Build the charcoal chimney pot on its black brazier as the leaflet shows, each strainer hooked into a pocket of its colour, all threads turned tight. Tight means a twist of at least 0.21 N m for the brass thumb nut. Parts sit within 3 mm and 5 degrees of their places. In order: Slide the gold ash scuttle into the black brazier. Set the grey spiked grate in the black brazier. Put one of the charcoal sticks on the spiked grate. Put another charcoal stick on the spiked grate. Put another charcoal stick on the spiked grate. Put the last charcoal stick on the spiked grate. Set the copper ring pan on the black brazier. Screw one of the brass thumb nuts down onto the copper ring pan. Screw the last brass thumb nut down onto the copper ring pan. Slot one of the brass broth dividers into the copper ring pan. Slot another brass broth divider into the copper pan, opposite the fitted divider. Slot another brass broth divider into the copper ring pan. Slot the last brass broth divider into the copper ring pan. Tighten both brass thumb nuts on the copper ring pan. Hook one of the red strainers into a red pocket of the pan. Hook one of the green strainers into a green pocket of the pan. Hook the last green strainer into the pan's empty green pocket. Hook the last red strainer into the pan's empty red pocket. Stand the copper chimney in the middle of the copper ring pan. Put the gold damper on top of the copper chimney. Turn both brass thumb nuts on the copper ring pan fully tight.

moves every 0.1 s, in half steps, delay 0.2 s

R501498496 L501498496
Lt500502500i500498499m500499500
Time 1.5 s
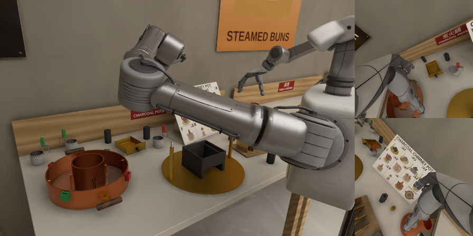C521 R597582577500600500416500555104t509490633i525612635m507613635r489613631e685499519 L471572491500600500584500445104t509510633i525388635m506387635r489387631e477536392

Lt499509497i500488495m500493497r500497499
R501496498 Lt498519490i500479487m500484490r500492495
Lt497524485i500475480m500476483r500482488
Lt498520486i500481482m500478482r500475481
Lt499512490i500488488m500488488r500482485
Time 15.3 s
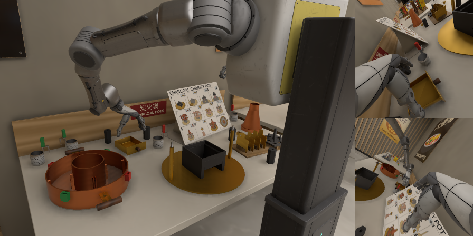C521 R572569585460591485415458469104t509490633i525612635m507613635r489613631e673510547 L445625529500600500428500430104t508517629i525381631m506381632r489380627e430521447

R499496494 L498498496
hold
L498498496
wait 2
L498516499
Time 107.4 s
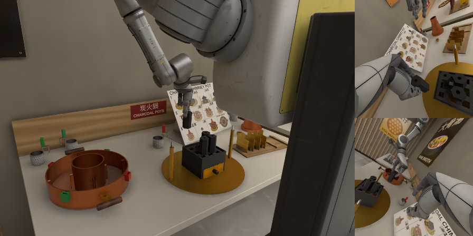C521 R559569548460591486415458470022t514524634i516577636m507546580r489544571e653490514 L509587496500600500486500401015t515471634i516430635m507452568r489453560e452470449

L534540476502478501500t501474492e532556530
L515548487t501474492e503574515
L502544494t501474492e485568503
L495530496t501474492
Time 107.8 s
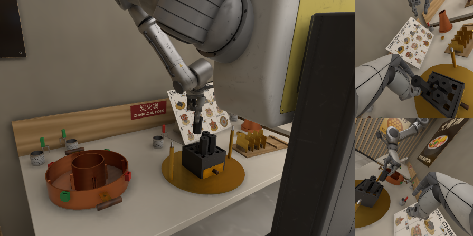C521 R559569548460591486415458470022t514524634i516577636m507546580r489544571e653490514 L519592489500600500507500400015t515472634i516430635m507452567r489453560e459479455

L498516496t501474492
L501506498t501474492
L502504497t501474492
Lt501474492
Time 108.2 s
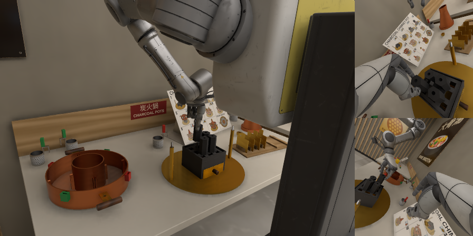C521 R559569548460591486414458470022t514524634i516577636m507546580r489544571e653490514 L519599489500600500508500400015t515472634i516430635m507452567r489453560e457488456

Lt501474492
Lt501474492
Lt501474492
L498498496500500497500t501474492
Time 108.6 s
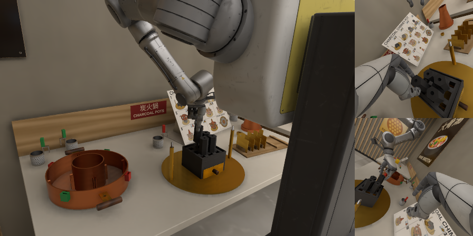C521 R559569548460591486415458470022t514524634i516577636m507546580r489544571e653490514 L520600489500600500508500400015t515472634i516430635m507452567r489453560e457489456

L497502498498500493500t501474492
L497506498t501474492
L497508498498500496500t501474492
L500510497t501474492
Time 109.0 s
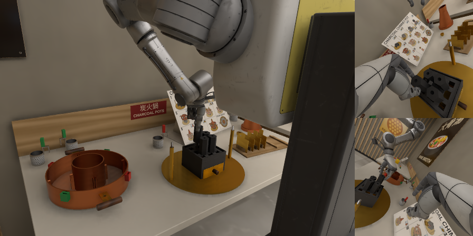C521 R559569548460591486415458470022t514524634i516577636m507546580r489544571e653490514 L520600489501600499508499400015t515472634i516430635m507452567r489453560e455490455

L500510497t501474492
L500508497t501474492
L500508497t501474492
L500508497t501474492
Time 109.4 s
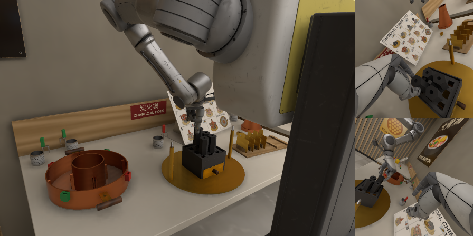C521 R559569548460591486415458470022t514524634i516577636m507546580r489544571e653490514 L519602489504600498508498400015t515472634i516430635m507452567r489453560e454492454

L500508497t501474492
L500508497t501474492e508506503
L500510497t501474492
L500508497t501474492
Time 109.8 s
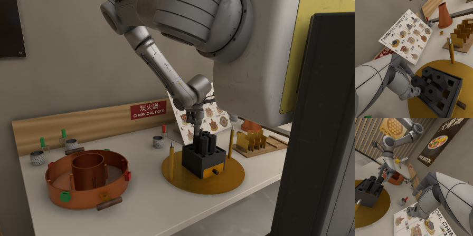C521 R559569548460591486414458470022t514524634i516577636m507546580r489544571e653490514 L519605489504600498508498400015t515472634i516430635m507452567r489453560e454495455

L498508496t501474492
L500508497t501474492
L500510497t501474492e497520500
L500508497t501474492e489528494
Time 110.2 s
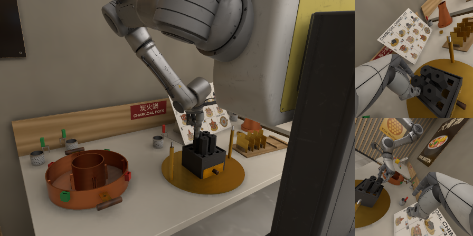C521 R559569548460591486415458470022t514524634i516577636m507546580r489544571e653489514 L519607489504600498508498400015t515472634i516430635m507452567r489453560e455496455

L500508497t501474492e485528491
L500504497t501474492e492522494
Lt501474492
Lt501474492
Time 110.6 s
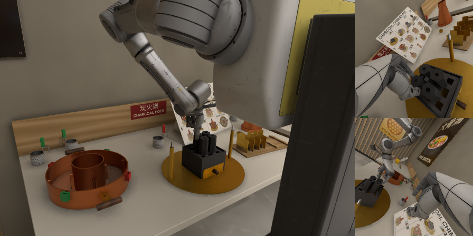C521 R559569548460591486414458470022t514524634i516577636m507546580r489544571e653490514 L520609489504600498508498400015t515472634i516430635m507452567r489453560e453501454

Lt501474492
Lt501474492
R491492493501498498500t500503500i500496500 Lt500485496i502514496
R474482485502494497500t501504500i500494500 Lt500499500i500501500
R450478473503488492500t501504500 Lt500501500i500499500
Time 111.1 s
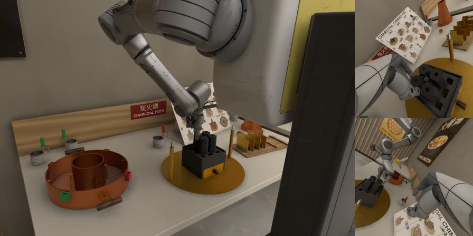C521 R559569548460591486415458470022t514524634i516577636m507546580r489544571e653490514 L520609489504600498508498400015t515472634i516430635m507452567r489453560e452502453

R424484464503482490500t500504500i500494500
R406494457504478488500t500503500 L497490498t500501500i500499500
R400502453506476489500t500503500 L497468498
R401508451507476488500t500504500i500498500 L487448490502504501500t499504500i500496500
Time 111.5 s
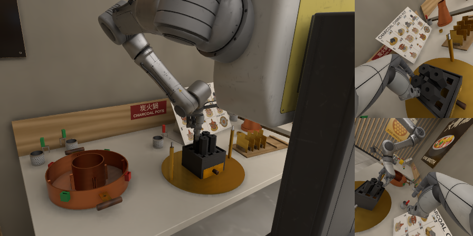C521 R552566544464592486415461464016t515528634i516572636m507546580r489544571e647489518 L520609489504600498508498400017t515473634i516428636m507452568r489453560e452502453

R403514452509478489500t500505499i501493498r500500499e400502541 L467438474502510501500i500496500m500501505r500502505e464436477
R404520451507478491500t500499500i500499500r500499500e393504536 L442444460502516501500t500502500m500501506e441436459
R404528451507478491500t499500500i500499500r500499500 L421462449500520500500m500500506r500501506e414464431
R407538453509478489500t500500501i499503501r500500501 L407482443499522502500t500499500m500500503r500501506e391496405
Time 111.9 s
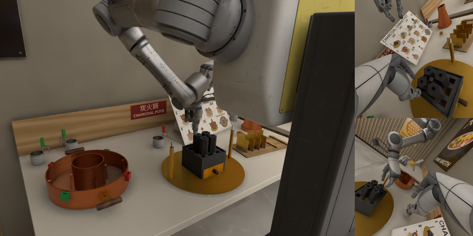C521 R529568534477596485420472446008t516533634i517567635m507547580r489544571e629489526 L516600487503600499505499400022t514476634i516424636m507452568r489454561e448493451

R410546456510476490500 L404494441499522502500m500500502r500501505e384518385
R416554458510476490500t500501500 L404498441500522500500m500500502r500501504
R427564461512478491500i500501500 L407500440500520500500m500500502e415508375
R434572464511478493500 L409500442500520500500m500500502
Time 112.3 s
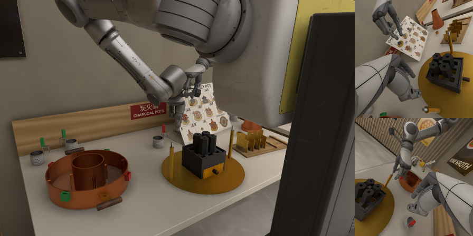C521 R510577525487598487429481432008t516533634i516567636m507547580r489543572e605492532 L498595476501600499489499401023t514476634i516423636m507453574r489456569e427491432

R443582469511478493500 L409504442502520501500m500500502
R454588474511478493500 L407512443502522501500m500500502
R468590480512478494500 L409524444500522500500m500500502
R480582487512482494500 L417538450500520500500m500500502
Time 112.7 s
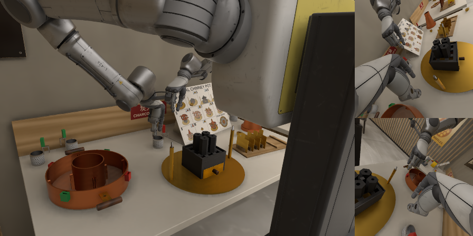C521 R495592518495600492441491420008t516533634i517568636m507547580r489543572e582500531 L478595464501600500474500403022t514476634i516422636m507453576r489456571e411491405

R489562491508488496500 L432556457499518502500m500500502
R495536496506492499500 L449562468499518502500m500500502
R501514498 L472554481500514500500
L491536493
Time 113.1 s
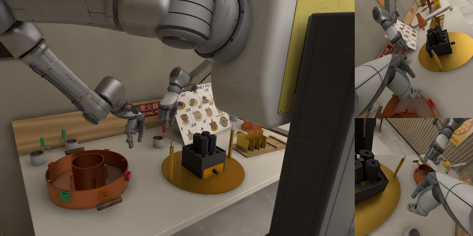C521 R490610515500600499452499412008t516533634i517568636m507547580r489543572e569511527 L460604453500600500460500409022t514476634i516422636m507453578r489456571e405495384

R504498498 L500514497500502500500
hold
L503498500
hold
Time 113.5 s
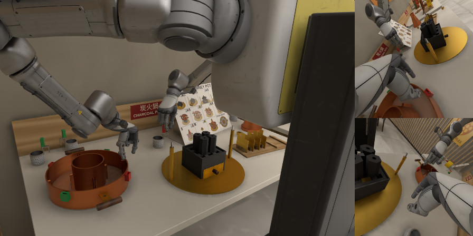C521 R489612515500600500453500412008t516533634i517568636m507547580r489543572e567512527 L456612451500600500454500411022t514476634i516422636m507453580r489456571e405503379

hold
hold
R504498501 L506498502
hold
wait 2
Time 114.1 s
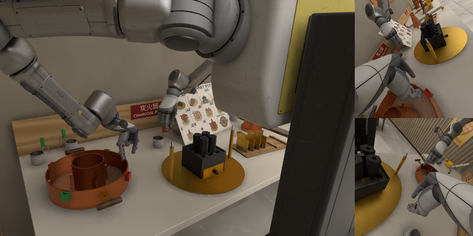C521 R490612515500600500453500412008t516533634i517568636m507547580r489543572e568512527 L456612451500600500454500411022t514476634i516422636m507453580r489456571e405503379

L503498500 B501500502
B504499511
R503498500 B510497525
B517495539
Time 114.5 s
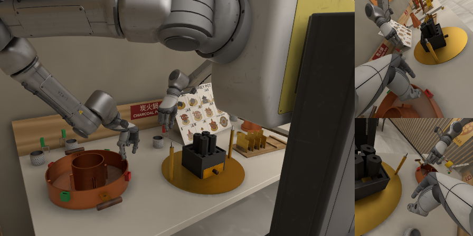C521 R489612515500600500453500412008t516533634i517568636m507547580r489543572e567512527 L456612451500600500454500411022t514476634i516422636m507453580r489456571e405503379

B523494552
B528494562
B531493569
B532493573
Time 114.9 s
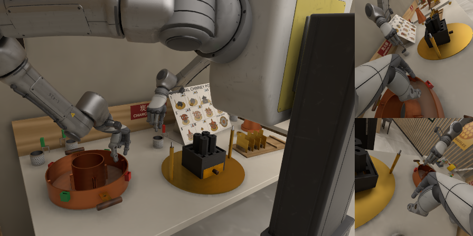C521 R477611513500600500461500408008t516533634i517568636m507547580r489543572e550513533 L450612447500600500461500408022t514476634i516422636m507453580r489456571e404503369

B532493575
B531493573
B528494566
B525495557
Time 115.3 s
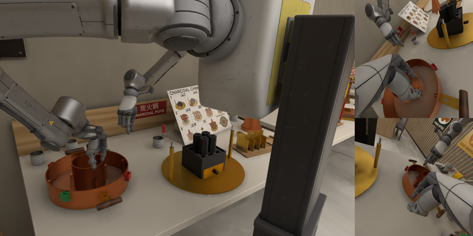C521 R447612506500600500480500402008t516533634i517568636m507547580r489543572e513512540 L433612435500600500481500402022t514476634i516422636m507453580r489456571e405503349

B520495546
B514496533
B507498518
hold
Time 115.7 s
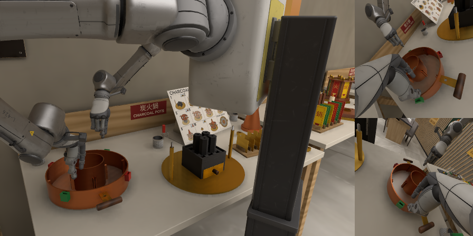C521 R419612492500600500501500400008t516533634i517568636m507547580r489543572e483512539 L420612420500600500501500400022t514476634i516422636m507453580r489456571e409503332

hold
hold
hold
hold
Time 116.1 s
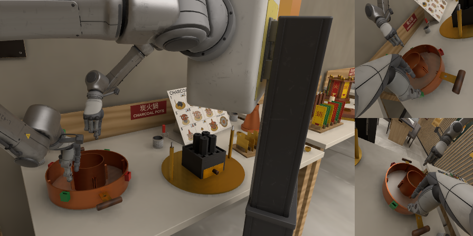C521 R416612489500600500504500400008t516533634i517568636m507547580r489543572e478512539 L419612417500600500504500400022t514476634i516422636m507453580r489456571e410503329

R502512501 L500512503t500496500i500505500
R502524501 L502524501t501495500i500507500
R502524501 L503524500t501495500
R502514501 L502514501t501496500i500506500
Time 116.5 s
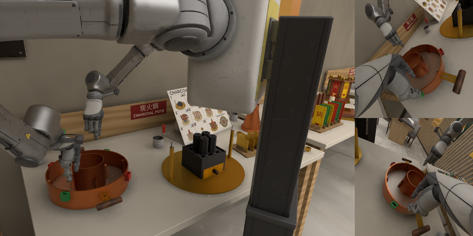C521 R416613490500600500504500400008t516533634i517568636m507547580r489543572e478513538 L419613418500600500504500400021t514476634i516423636m507453580r489456571e410504330

R504506501 L503506500t500496500
R504502501 L503502500t500496500
Lt500494499i501507498
Lt500498500i500500499
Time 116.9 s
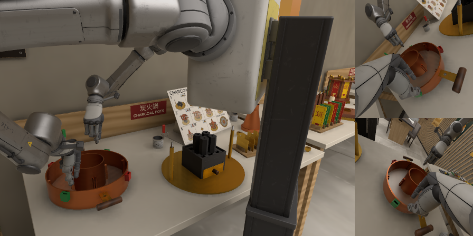C521 R416617490500600500504500400008t516533634i517568636m507547580r489543572e477517537 L419617418500600500504500400012t515470634i516430636m507453580r489456571e410508330

Li500499500
hold
R502502501 L502502501
R502516501 L502516501
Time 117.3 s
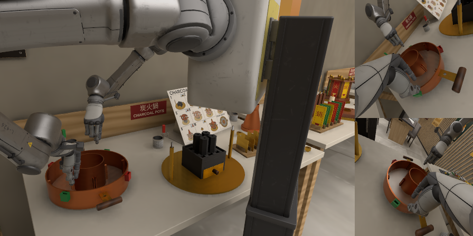C521 R416617490500600500504500400008t516533634i517568636m507547580r489543572e477517537 L419617418500600500504500400007t516466634i517433635m507453580r489456571e410508330

R500532500 L502532501
R500542500 L502542501
R500542500 L502544501
R501540498 L502540501
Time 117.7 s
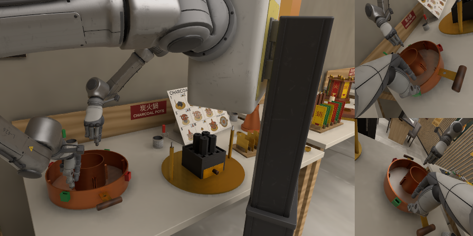C521 R416619490500600500504500400008t516533634i517568636m507547580r489543572e477520536 L419620418500600500504500400008t516467634i517432636m507453580r489456571e411511330

R503538500 L503538500
R504532501 L503532500
R503526500 L503526500
R503514500 L503514500
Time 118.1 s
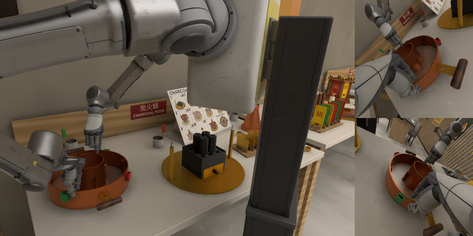C521 R415629490500600500504500400008t516533634i517568636m507547580r489543572e477528532 L418629418501600500504500400008t516467634i517432636m507453580r489456571e412520330

L502504501
hold
L503498500500498500500
hold
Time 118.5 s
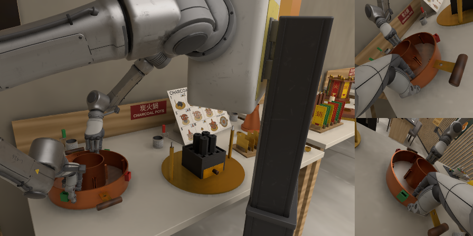C521 R415633490500600500504500400008t516533634i517568636m507547580r489543572e477531530 L418634418500600500504500400008t516467634i517432636m507453580r489456571e413524330

Rt500501500i500498500 Lt500498500i500502500
Rt501504500i501495500 Lt501495500i501505500
hold
Rt501504500i501494500 Lt501495500i501506500
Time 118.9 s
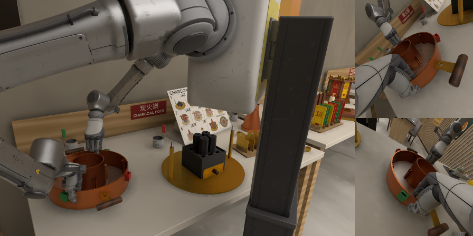C521 R415633490500600500504500400008t516533634i517568636m507547580r489543572e477531530 L419634418500600500505500400007t516466634i517432636m507453580r489456571e414525330

Rt500504500i500495500 Lt501496500i500505500
Ri500495500 Lt501496500i500505500
Rt500504500i500494500 Lt500496500i500506500
Rt501504500 Lt501496500
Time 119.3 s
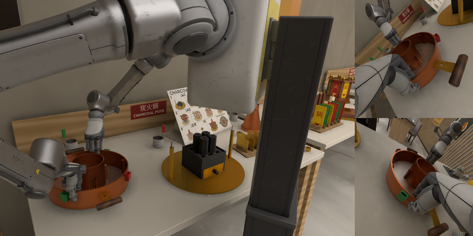C521 R415633490500600500504500400001t516537634i518562636m507547580r489543572e477531530 L419634418500600500505500400000t517461634i518438636m507453580r489456571e414525330

Ri500499499 Lt501496500i500501499
Rt500504500 Lt501494498i502510497
R503500502t500505498i501491497r500500499 Lt502479491i505525489m500500497r500500497
Rt502520492i505475490m500500497r500500497 Lt504467482i508538479
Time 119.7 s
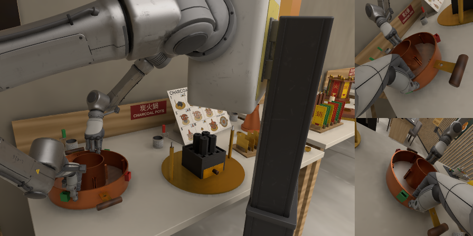C521 R415633490500600500504500400000t517542634i517558636m507547580r489543572e477531530 L419634418500600500505500400000t517457635i517441636m507453580r489456571e414525330

Rt504532483i508462480 Lt505464479i509540475m500500496r500500497
Rt505536480i509459476m500500496r500500497 Lt505464480i509540476m500500497r500500497
Rt505536480m500500497r500500497 Lt505464480m500500497r500500497
R503498502t505536480m500500497r500500497 Lt505465480m500500497r500500497
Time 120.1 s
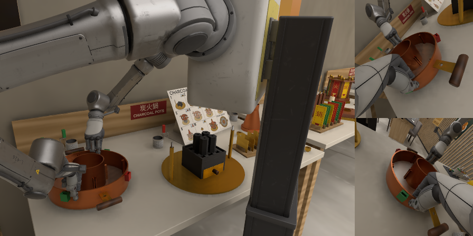C521 R415633490500600500504500400000t518544634i518557636m507547578r489543570e477531530 L418634418500600500505500400000t518455634i518443636m507453577r489456569e414525330

Rt505535480m500500497r500500497 Lt504465480m500500497r500499497
Rt504535480m500500497r500500497 Lt504465480m500500497r500499497
R504496501t504535480m500500497r500501497 L502494501t504465480m500500497r500499497
R506480502t504535480i509460475m500500497r500501497 L502478501499502502500t504465480i509541475m500500497r500499497
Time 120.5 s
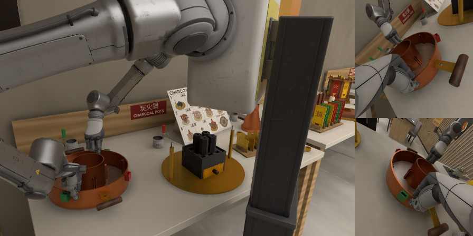C521 R415633490500600500504500400000t518545633i518556636m507547574r489543566e477531530 L418634418500600500505500400000t518454633i518443636m507453573r489456565e414525329

R509458502500504500500t504535480m500500497r500501497 L498458503499506502500t504465480m500499497
R515438504502510501500t504535480m500501497r500501498 L490440503500512500500t504465480r500499498
R525426504502516501500t504536480 L485428503500516500500t504465480r500499499
R529424502499520502500t504536480r500502499 L481426505500518500500t504465480m500499499
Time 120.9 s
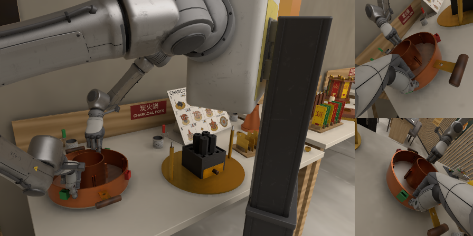C521 R415632490500600500504500400000t518545633i518556636m507547571r489544563e477528533 L418632418500600500504500400000t518454633i518443636m507453570r489455561e413521330

R529428502499522502500t504536480m500501499 L479430507500520500500t504465480
R530432503498520499500t504536480 L478432508500520500500t504465480
R529432505498520499500t504536480 L479434511497522500500t504465480
R529432505500520500500t504536480 L479434514497522500500t504465480
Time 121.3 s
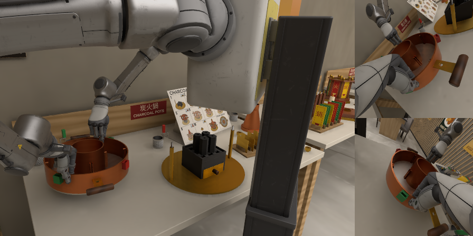C521 R421617490499600500489500401000t518544634i518556636m507548568r489546560e483515543 L414617419500600501490501400000t518454633i518443636m507451568r489454560e410508331

R531434506500520500500t504536480 L481434515500520500500t504465481
R532434507500520500500t504536480 L484434518500520500500t504465481e494460521
R532434507500520500500t504536480 L484436521500520500500t504465481e493464525
R531434509500520500500t504536480 L483436525499520502500t504465480e492464529
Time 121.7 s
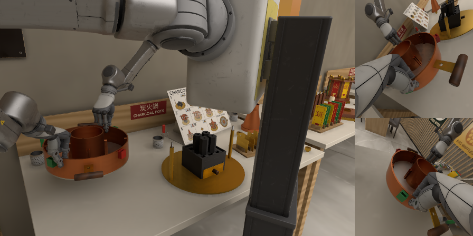C521 R425606491499600500477500403000t518544634i518556636m507549568r489547560e490502551 L409606421500600500477500403000t518454633i518443636m507451568r489454560e408496334

R531436512498520499500t504536480 L485436529499520502500t504465481
R533438513500520497500t504536480 L487438533498520499500t504465481
R533440516501520498500t504536480 L488440539498520499500t504465481
R534442519500520500500t504536480 L488442541500520500500t504465480
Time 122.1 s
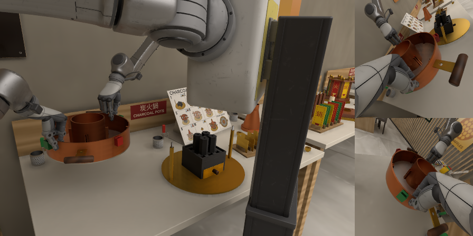C521 R432592493499600500461499408000t518544634i518556636m507549568r489547560e497490556 L404592427500600500461500408000t518454633i518443636m507451568r489454560e407488339

R536448523500520500500t504536480 L492446547500520500500t504465481
R536456528500520500500t504536480 L494454556499520502500t504465481
R537466534501520498500t504536480 L495466562499520502500t504465481
R532486527501518498500t504536480 L497488553500518500500t504465481
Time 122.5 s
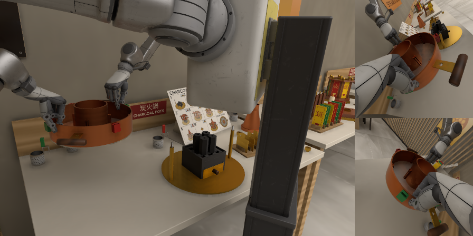C521 R439581497499600500447500415000t518544634i518556636m507549568r489547560e506478559 L402582436501600500448501415000t518454633i518443636m507451568r489454560e405483347

R525508517500514500500t504536480 L496506538500514500500t504465481
R516510505500508500500t504536480 L498510519t504465480
Rt504536480 Lt504465481
Rt504536480 L502494494502500501500t504465481
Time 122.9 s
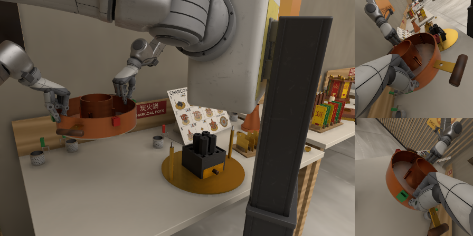C521 R445579503499600500437499423000t518544634i518556636m507549568r489547560e515474562 L400579447501600500437500422000t518454634i518443636m507451568r489454560e403484359

R504492495501500498500t504536480 Lt504465481
Rt504536480 Lt504465481
Rt504536480 Lt504465481
Rt504536480 Lt504465481 B494500495
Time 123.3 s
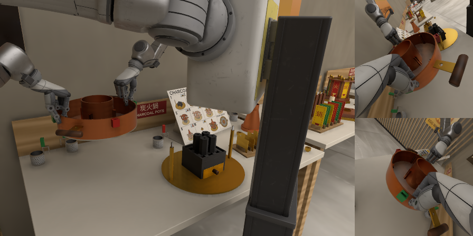C521 R446580503500600500436500423000t518544634i518556636m507549568r489547560e515475562 L400580448501600500436500423000t518454634i518443636m507451568r489454560e403485360

Rt504536480 Lt504465481 B484501484
Rt504536480 Lt504465481 B472501471
Rt504536480 L514486495t504465481 B461502459
Rt504536480 Lt504465481 B450503449
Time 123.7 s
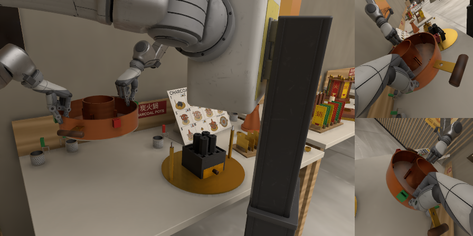C521 R449581504501600500434500425000t518544634i518556636m507549568r489547560e520474561 L402581450501600500435501424000t518454634i518443636m507451568r489454560e404485361

R510490497t504536480 Lt504465481 B442504441
Rt504536480 Lt504465481 B437504436
Rt504536480 Lt504465481 B435505433
Rt504536480 Lt504465481 B435505432
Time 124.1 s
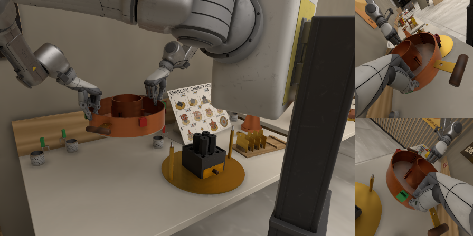C521 R482580506500600500424500435000t518544634i518556636m507549568r489547560e559474552 L427580459500600500425500434000t518454634i518443636m507451568r489454560e416485371

Rt504536480 Lt504465481 B437505434
Rt504536480 Lt504465481 B441504438
Rt504536480 Lt504465481 B448504446
Rt504536480 Lt504465481 B456503455
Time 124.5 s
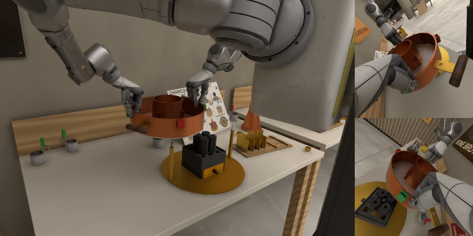C521 R525580502500600500413500451000t518544634i518556636m507549568r489547560e610474532 L462580467500600500413500450000t518454634i518443636m507451568r489454560e434485383

Rt504536480 Lt503465481 B467502466
Rt504536480 Lt503465481 B479500478
Rt504536480 Lt503465481 B491500490
Rt504536480i508461476 Lt503465481
